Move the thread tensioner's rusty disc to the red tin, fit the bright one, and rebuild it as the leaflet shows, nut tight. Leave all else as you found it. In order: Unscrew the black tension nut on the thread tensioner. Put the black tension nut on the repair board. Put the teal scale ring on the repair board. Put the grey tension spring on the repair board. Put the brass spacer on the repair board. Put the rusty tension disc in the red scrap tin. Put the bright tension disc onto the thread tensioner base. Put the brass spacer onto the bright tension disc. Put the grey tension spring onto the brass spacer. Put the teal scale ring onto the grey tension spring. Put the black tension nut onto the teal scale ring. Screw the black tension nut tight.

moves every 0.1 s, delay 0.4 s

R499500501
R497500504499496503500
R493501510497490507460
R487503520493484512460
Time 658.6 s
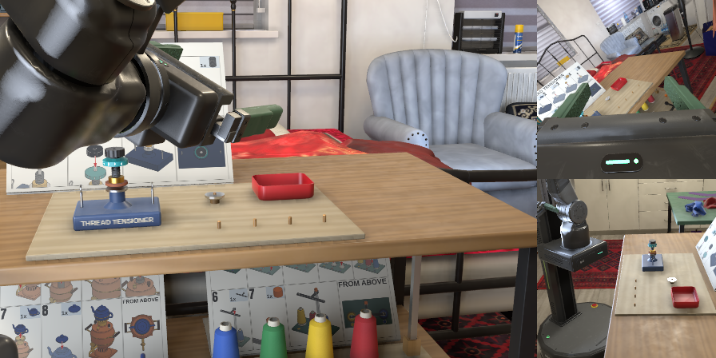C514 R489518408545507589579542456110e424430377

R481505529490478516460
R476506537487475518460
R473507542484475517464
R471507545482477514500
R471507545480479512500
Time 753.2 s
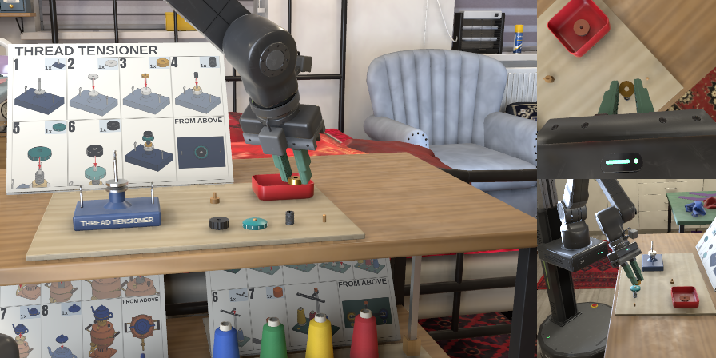C514 R509562499523585547590500456022e440445436

R451484500500492500500
R451485501500493501500
R451488501500493501500
R452491500500493500500
R453493500500493500500
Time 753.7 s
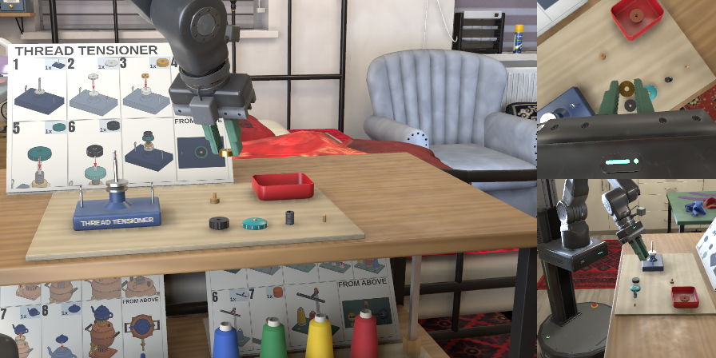C514 R482552499516586549595500468022e423435428

R455496501500493500500
R462499501500493500500
R471502500500493501500
R482506499500494501500
R491508500500496500500
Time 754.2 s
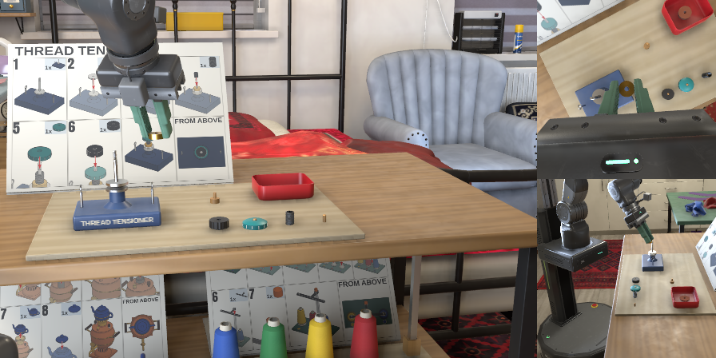C514 R456546500510586551598500481022e409430419

R496506500
hold
R500499499
hold
hold
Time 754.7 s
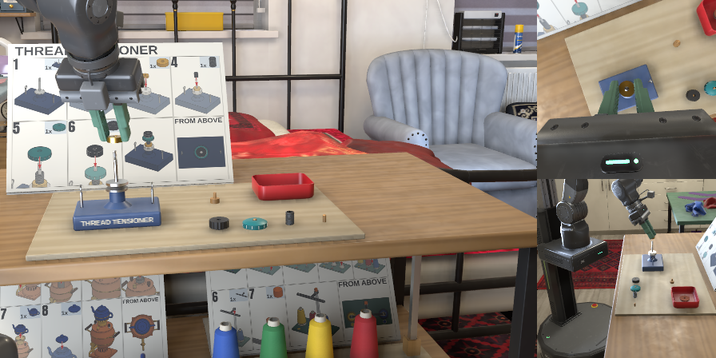C514 R442548501504586551600500492022e406429418

hold
R500500499
R501500499
hold
R500500500
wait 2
R499503499
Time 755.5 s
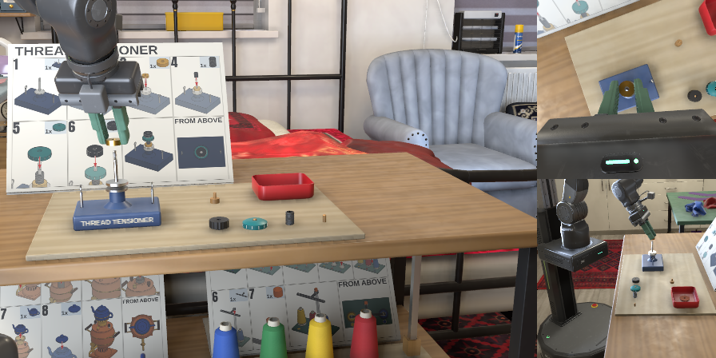C514 R442549501504586551600500493022e406429418

R499506499
R500507499
R500508499
R500514499
R500520500
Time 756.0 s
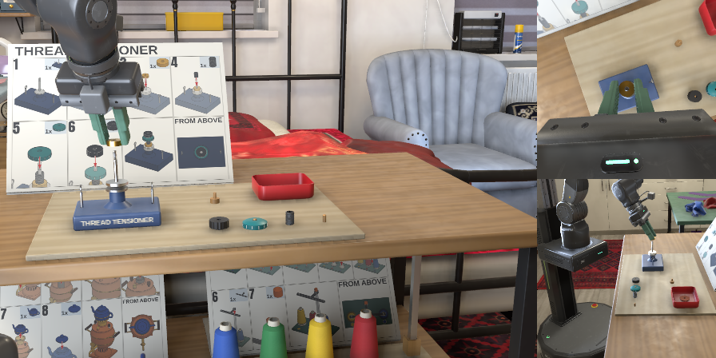C514 R442549501504586551600500493022e406429419

R500522500
R500520499
R500514499
R500507499
hold
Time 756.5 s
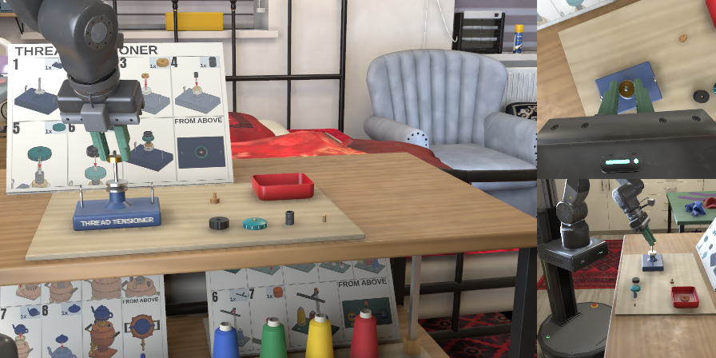C514 R442557501504586551600500493022e408431425

hold
hold
R500500500500500500510
R500500500500500500509
hold
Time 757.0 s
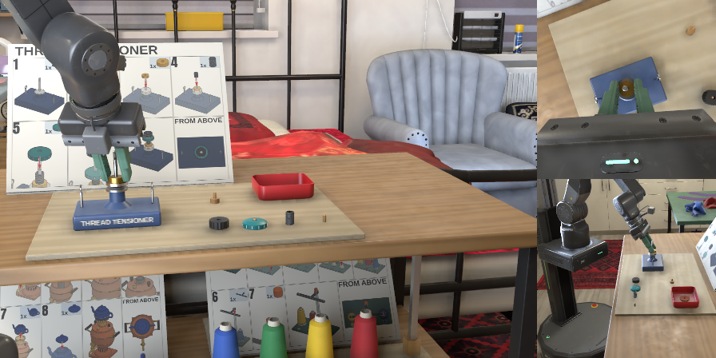C514 R442563501504586551600500493022e411434430

hold
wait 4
R499487499
R499474499
R499469499
R501472500
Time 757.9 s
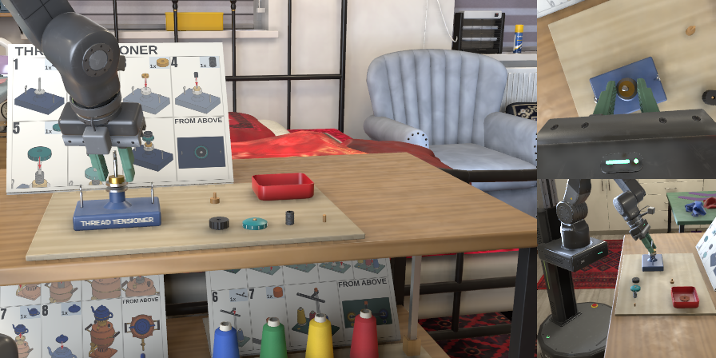C514 R442563501504586551600500493031e411434430

R505477499500501500500
R511482498500503500494
R520489498500505500500
R530494498500507500500
R538500498500507500500
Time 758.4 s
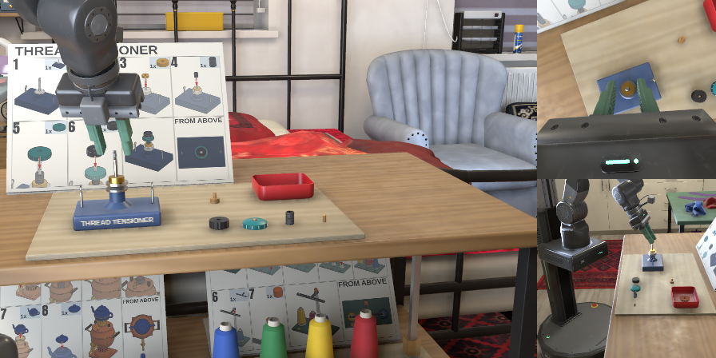C514 R442552501504586551600500493031e407430420

R544504497500507500500
R546509496500508500500
R546512496500508500500
R546515496500507500500
R546517496500507499500
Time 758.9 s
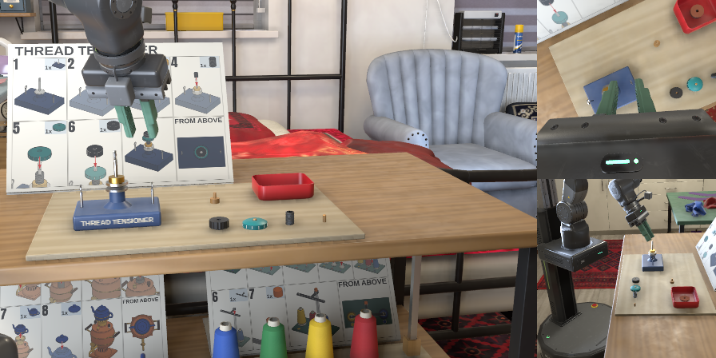C514 R455546500508586551599500483025e410430419

R545519496500507499500
R545520496499507499500
R545521496499508500500
R542521496500508500500
R535520496500507499500
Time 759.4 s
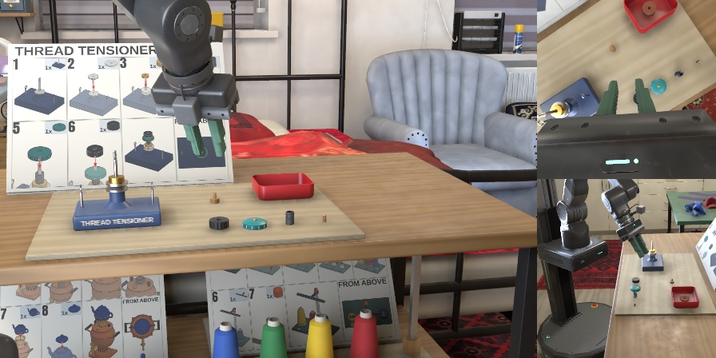C514 R481554498515586549595501469025e423435428

R526519496500507499500
R516518497500505500500
R508516499500504500500
R502509499
R499502499
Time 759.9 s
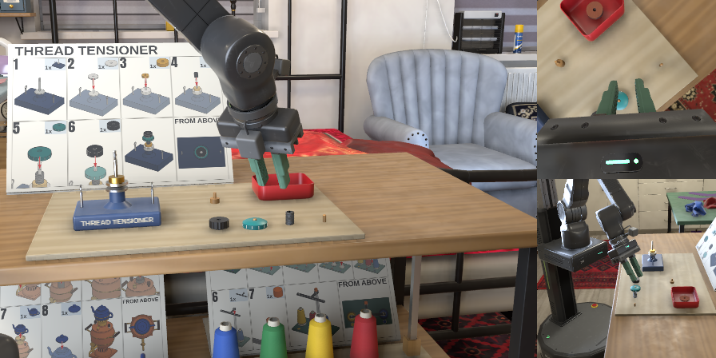C514 R505566496521586546590501456025e440445436

hold
hold
R499499500
hold
hold
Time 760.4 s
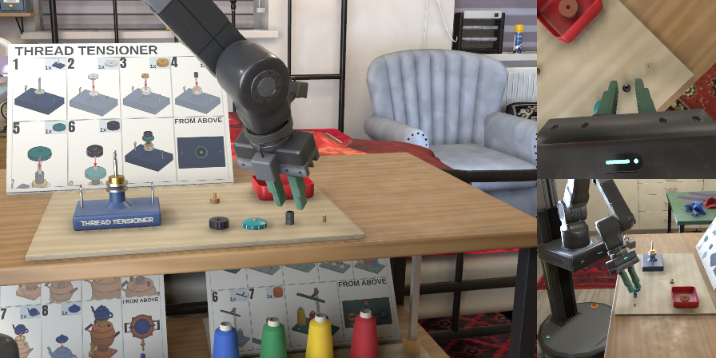C514 R509572495524587544587501451025e445449439

R498499500
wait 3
R499509499
R499518499
R499515499
R499506499
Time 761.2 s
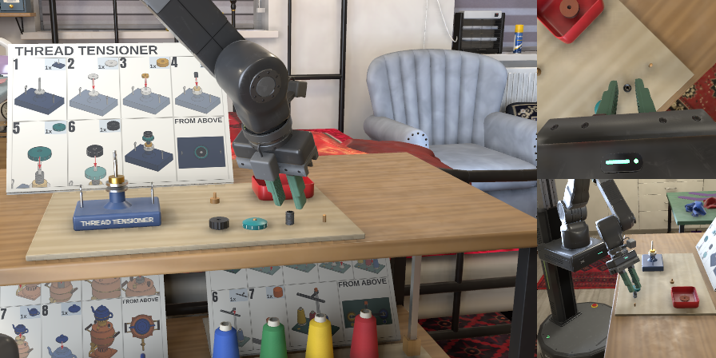C514 R509572495524587544587501451025e444449439

R499501499
hold
R499499500500500500475
hold
hold
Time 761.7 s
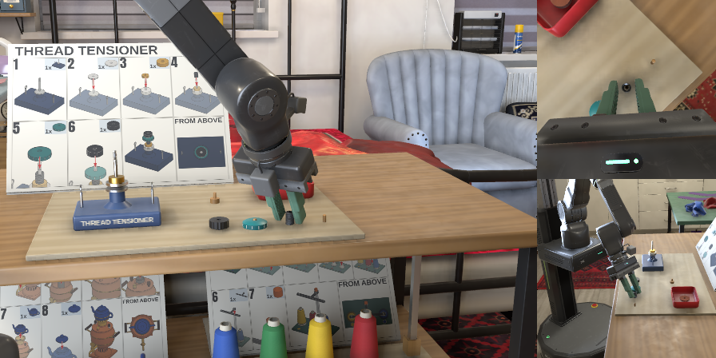C514 R509578495524586544587501451025e447452442

hold
hold
hold
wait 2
R499490499
R499481499
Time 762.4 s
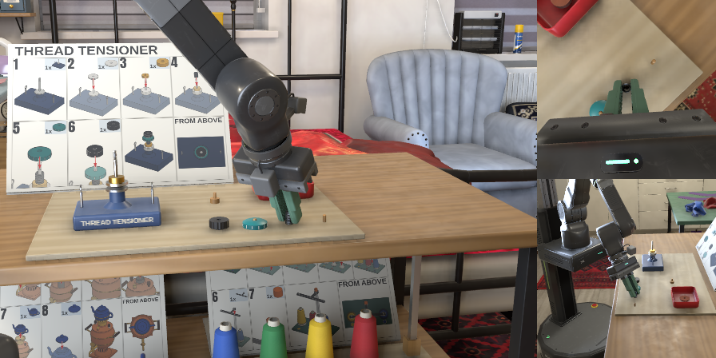C514 R509578495524587544587501451012e447452442

R494476500500498499500
R488476501500497499500
R479476501500495500500
R470476502500493500500
R461476503500493500500
R455476503500493500500
R453477503500493500500
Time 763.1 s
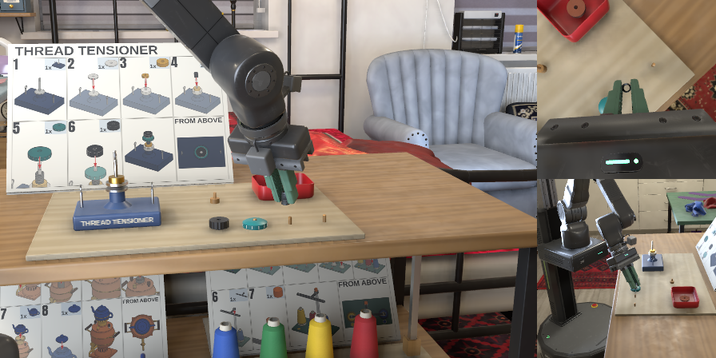C514 R507569495524586545588500453012e442447438

R453479502500493501500
R453481502500492501500
R454482502500492500500
R454484503500493500500
R454487503500493501500
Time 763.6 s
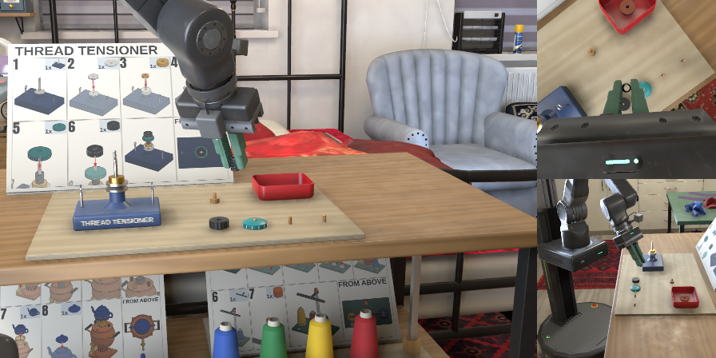C514 R486556497518586547594499465012e426437430

R454490503500493501500
R456493502500493500500
R464496502500492500500
R473499501501492501500
R483504500500494501500
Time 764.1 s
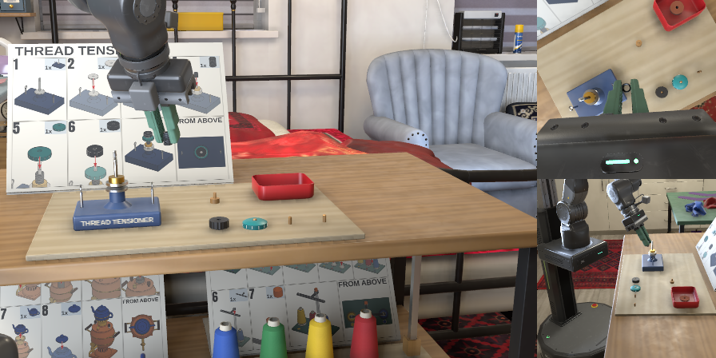C514 R460547499511586549598500478012e411430420

R491507500500497500500
R496506501
R499502500
hold
hold
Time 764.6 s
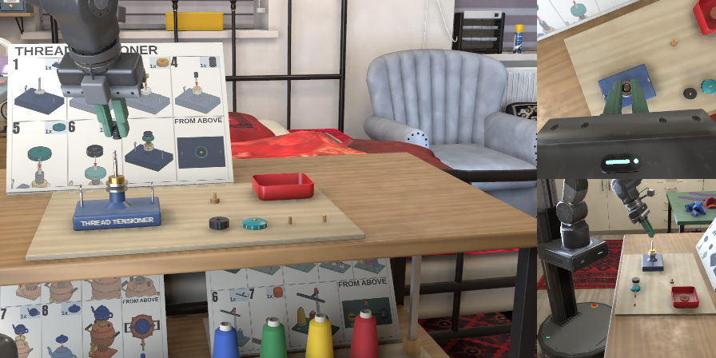C514 R443546500504586550600500491012e405429416

hold
hold
R501500499
hold
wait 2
R500503500
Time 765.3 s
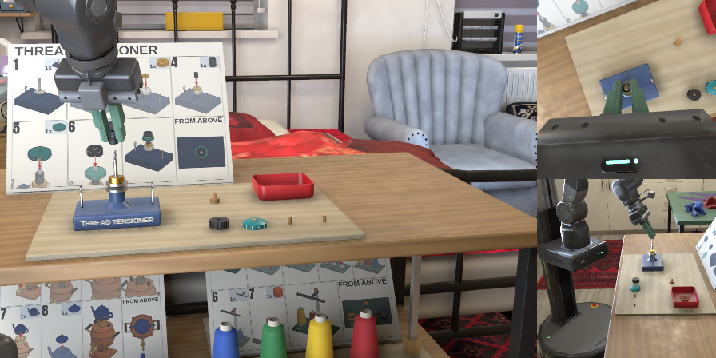C514 R442548500504586550600500492012e406429417

R499506499
R499507499
R500508499
R500512499
R500516500
R500518500
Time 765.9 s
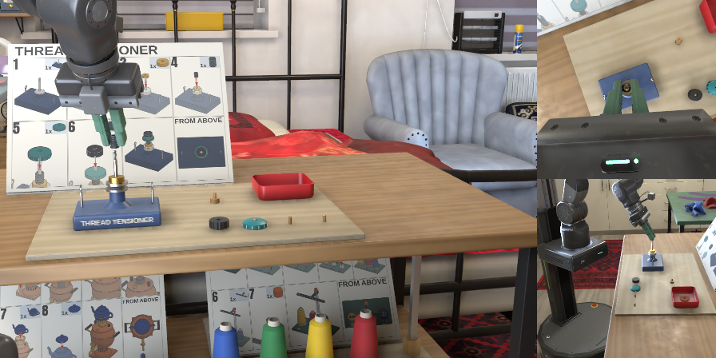C514 R442550500504586550600500492012e406429418

R500517499
R500511499
R500506499
hold
hold
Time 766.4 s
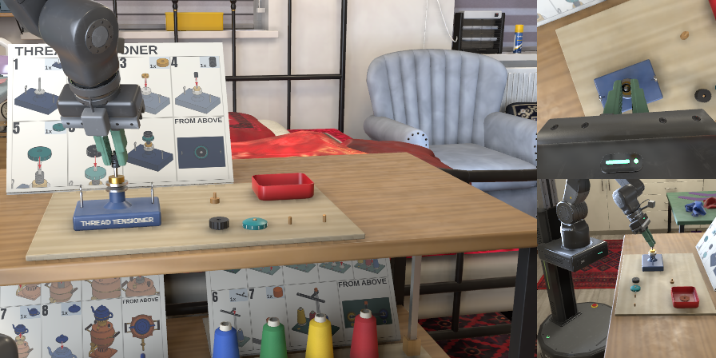C514 R442558500504586550600500492012e408432425

hold
R499499500500499500510
R499500500500499500508
R500500499
hold
hold
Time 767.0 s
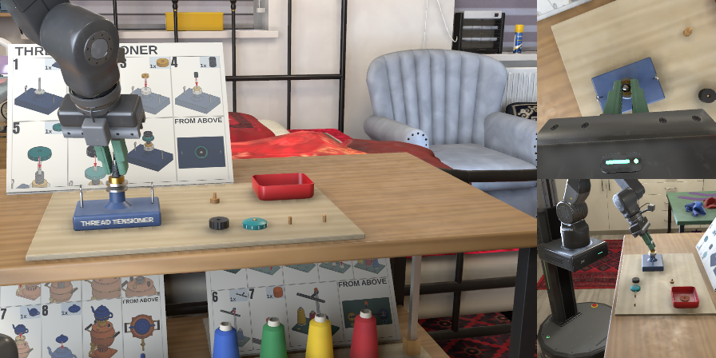C514 R442561500504586550600500492012e409433428

hold
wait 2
R500489499
R500479499
R500475499
R500477500500501500500
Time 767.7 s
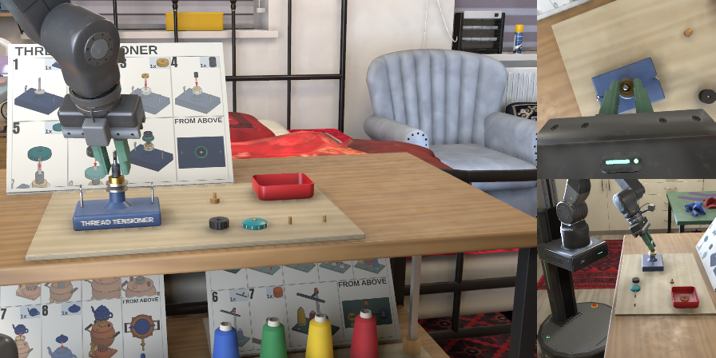C514 R442561500503586550600500493020e410433428

R504480499500502500500
R510485498500503500529
R520492497500505500500
R528498497500506500500
R536505496500507500500
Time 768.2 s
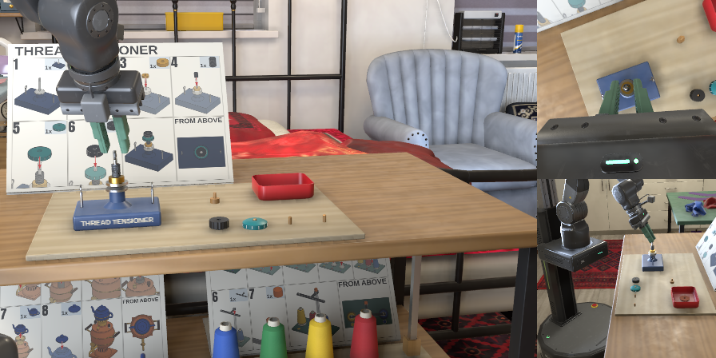C514 R442551500504586550600500492020e407430420

R541510495500508500500
R544515494499507500500
R544518494499507500500
R543521494500508500500
R543522494500508499500
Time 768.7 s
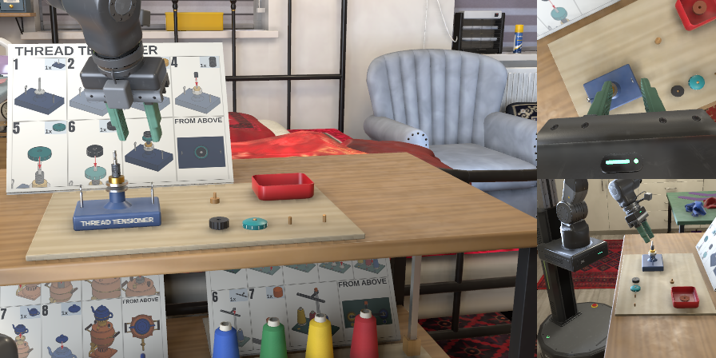C514 R454548499508586550599500483049e410430419

R542524494500507499500
R540525494500507500500
R534524494500507500500
R525522496500507499500
R515520497500506499500
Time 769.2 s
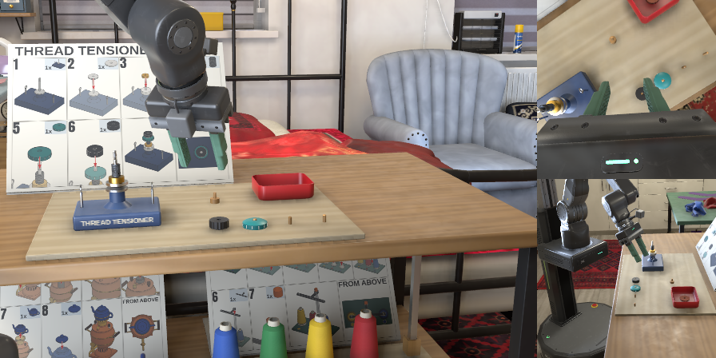C514 R479558496515587547595501469049e424436429

R507517498500504500500
R502509499
R500502499
hold
hold
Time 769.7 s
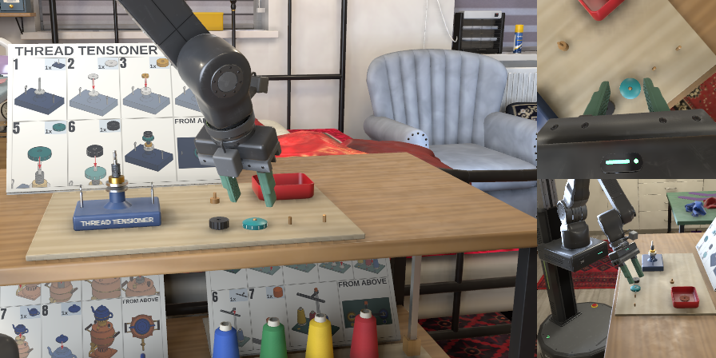C514 R495572493521587545590501457049e438445437

hold
hold
R498499500
hold
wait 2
R499507499
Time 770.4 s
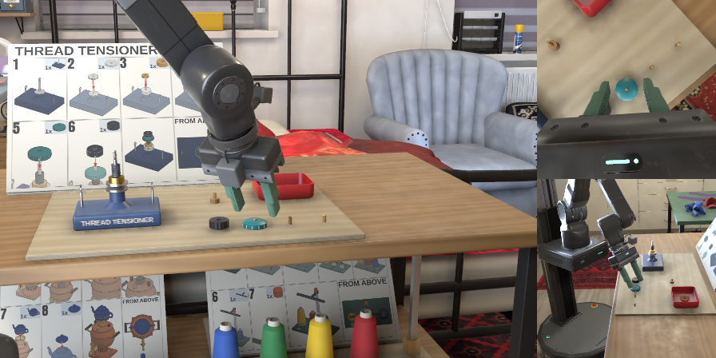C514 R496574493521587545590501456049e439446439

R499513499
R499511499
R499505499
hold
hold
R499499500500500499460
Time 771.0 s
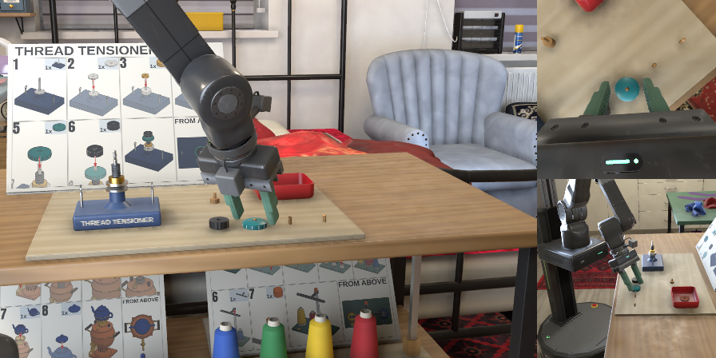C514 R496578493521587545590501456049e440448440

R499499500500500499460
R499499499500500500460
hold
R500499500500500500490
R499499500500500500490
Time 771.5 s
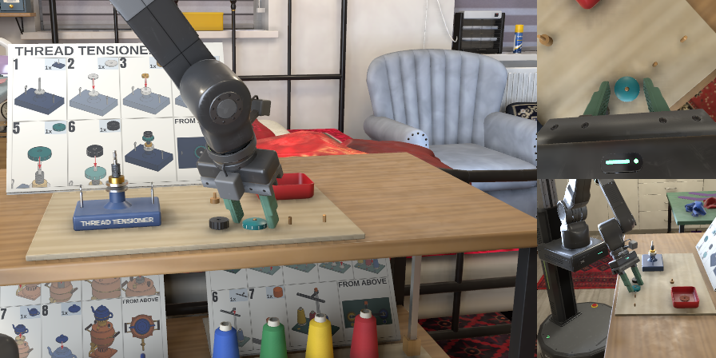C514 R496579493522587545590500456049e441448441

R499499499500500500490
hold
hold
hold
hold
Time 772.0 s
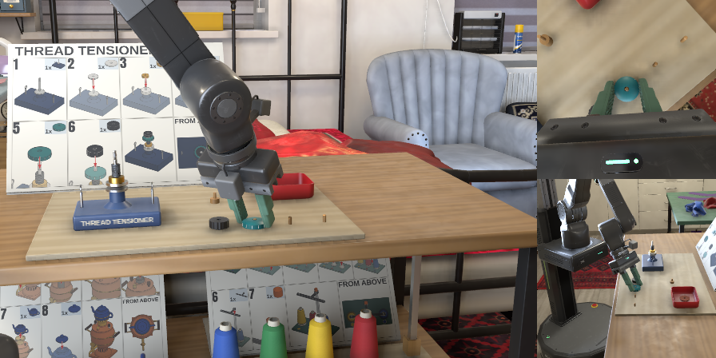C514 R496579493521587544590500456036e441448441

hold
R499490500
R498481500
R494477500500499500500
R489476501500497500500
R481475502500495500500
R471474503500493500500
R463474505500492500500
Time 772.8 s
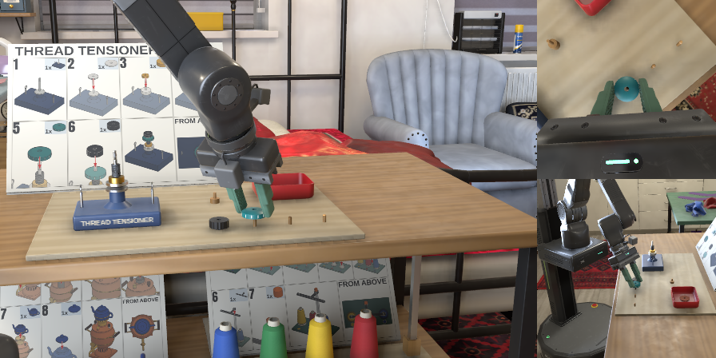C514 R495574493521587544590500456036e439446439

R458475505500493500500
R456477505500493500500
R456478505500493500500
R456480505500493500500
R456482506500492501500
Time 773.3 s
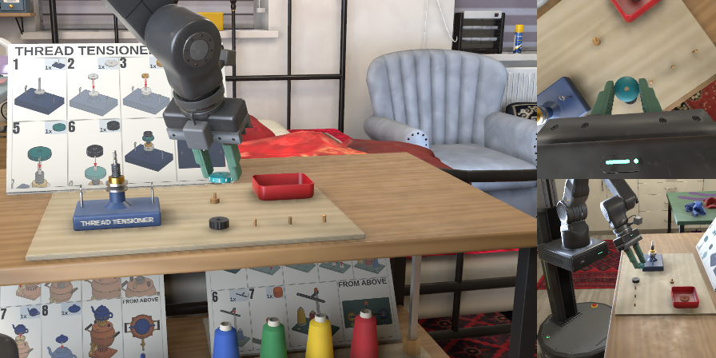C514 R481560495516587546594500467036e427438431

R457485505500492501500
R459488505500493500500
R465493504500493500500
R473497503500493501500
R484502502501494501500
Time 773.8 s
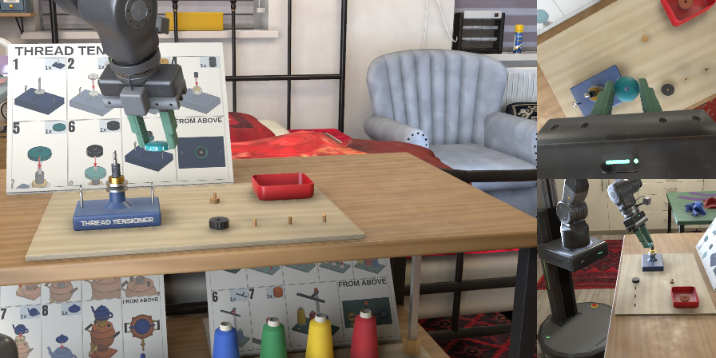C514 R457549499510587548598500480036e412431422

R492506501501496500500
R497505500
hold
hold
hold
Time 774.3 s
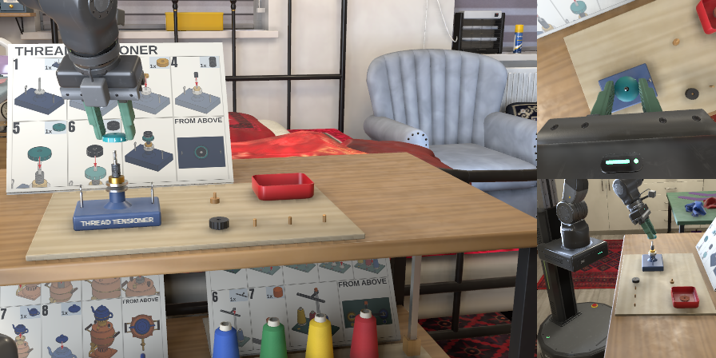C514 R442547501504587549600500492036e406429417

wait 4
R501503499
R501507499
R500508499
R500508500
R500510499
R500512499
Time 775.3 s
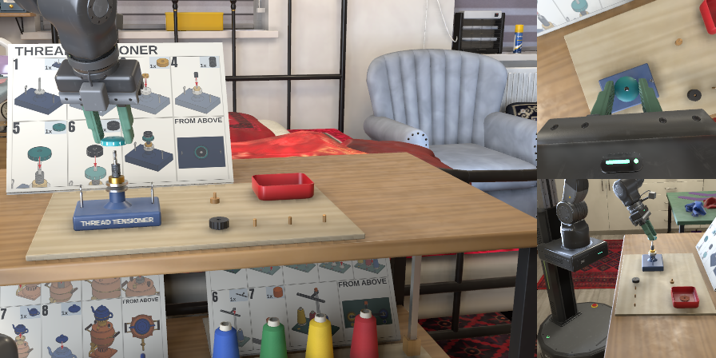C514 R442549501504587549600500493036e406429419

R500509499
R500505499
R500502499
hold
hold
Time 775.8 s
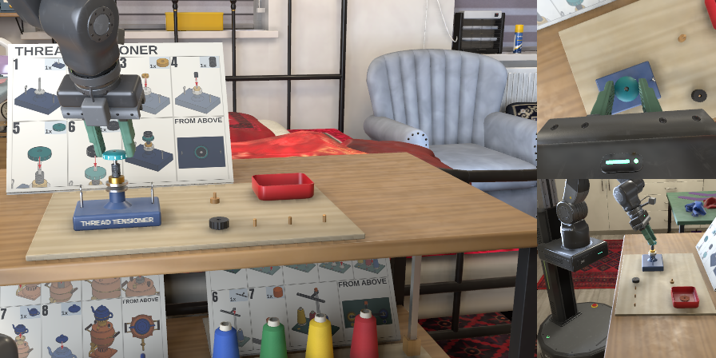C514 R442554501504587549600500493036e408431423

hold
R500499500500500500510
hold
hold
R500500499
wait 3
